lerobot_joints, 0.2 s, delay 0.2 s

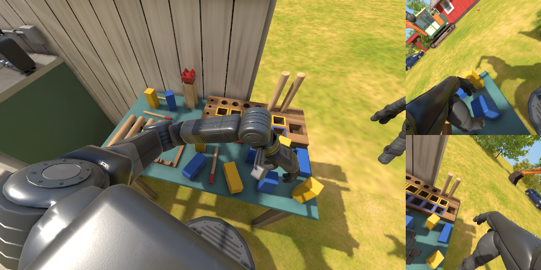R joints 84 46 -51 124 65 -108 63, 438 -184 332, 0 0 -100, 100 0 0, 96, tips 15 -12 123, 23 106 124, 6 106 125, -10 40 67, -21 39 60. L joints 52 21 -59 118 55 -80 4, 357 -49 129, 0 0 -100, -28 96 0, 58, tips 15 -10 125, 24 -83 125, 7 -83 125, -10 -40 66, -21 -39 60. Torso joints 262. Base. Head 31 50. Camera 91 38 602, 50 33 -80, 51 -86 -4
{"right_j1.pos": 84.1, "right_j2.pos": 46.2, "right_j3.pos": -50.7, "right_j4.pos": 124.1, "right_j5.pos": 65.3, "right_j6.pos": -107.9, "right_j7.pos": 63.1, "right_grip.pos": 100, "right_thumb_x.pos": 15.1, "right_thumb_y.pos": -12.3, "right_thumb_z.pos": 123.0, "right_index_x.pos": 23.2, "right_index_y.pos": 105.5, "right_index_z.pos": 124.3, "right_middle_x.pos": 6.1, "right_middle_y.pos": 106.3, "right_middle_z.pos": 125.3, "right_ring_x.pos": -9.9, "right_ring_y.pos": 39.6, "right_ring_z.pos": 66.6, "right_little_x.pos": -21.4, "right_little_y.pos": 38.8, "right_little_z.pos": 59.9, "left_j1.pos": 51.9, "left_j2.pos": 20.7, "left_j3.pos": -59.1, "left_j4.pos": 117.5, "left_j5.pos": 55.5, "left_j6.pos": -79.7, "left_j7.pos": 4.3, "left_grip.pos": 61, "left_thumb_x.pos": 15.4, "left_thumb_y.pos": -9.9, "left_thumb_z.pos": 124.7, "left_index_x.pos": 24.1, "left_index_y.pos": -83.2, "left_index_z.pos": 125.5, "left_middle_x.pos": 6.5, "left_middle_y.pos": -83.1, "left_middle_z.pos": 125.3, "left_ring_x.pos": -9.8, "left_ring_y.pos": -40.3, "left_ring_z.pos": 65.8, "left_little_x.pos": -21.0, "left_little_y.pos": -38.8, "left_little_z.pos": 59.7, "t1.pos": 261.6, "forward.pos": 0.0, "left.pos": 0.0, "turn_left.pos": 0.0, "pan.pos": 30.6, "tilt.pos": 50.2}

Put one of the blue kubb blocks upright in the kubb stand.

{"right_j1.pos": 84.1, "right_j2.pos": 46.2, "right_j3.pos": -50.7, "right_j4.pos": 124.1, "right_j5.pos": 65.3, "right_j6.pos": -107.9, "right_j7.pos": 63.1, "right_grip.pos": 100, "right_thumb_x.pos": 14.9, "right_thumb_y.pos": -12.0, "right_thumb_z.pos": 123.1, "right_index_x.pos": 22.6, "right_index_y.pos": 105.6, "right_index_z.pos": 124.2, "right_middle_x.pos": 5.4, "right_middle_y.pos": 106.3, "right_middle_z.pos": 125.3, "right_ring_x.pos": -10.3, "right_ring_y.pos": 39.9, "right_ring_z.pos": 66.6, "right_little_x.pos": -21.2, "right_little_y.pos": 38.8, "right_little_z.pos": 59.8, "left_j1.pos": 48.9, "left_j2.pos": 21.6, "left_j3.pos": -61.2, "left_j4.pos": 115.7, "left_j5.pos": 52.6, "left_j6.pos": -75.9, "left_j7.pos": 1.5, "left_grip.pos": 61, "left_thumb_x.pos": 15.5, "left_thumb_y.pos": -9.7, "left_thumb_z.pos": 124.7, "left_index_x.pos": 24.0, "left_index_y.pos": -82.9, "left_index_z.pos": 125.4, "left_middle_x.pos": 6.5, "left_middle_y.pos": -83.0, "left_middle_z.pos": 125.3, "left_ring_x.pos": -9.8, "left_ring_y.pos": -40.4, "left_ring_z.pos": 65.2, "left_little_x.pos": -21.2, "left_little_y.pos": -39.3, "left_little_z.pos": 59.3, "t1.pos": 261.6, "forward.pos": 0.1, "left.pos": 0.0, "turn_left.pos": 0.0, "pan.pos": 30.5, "tilt.pos": 50.2}
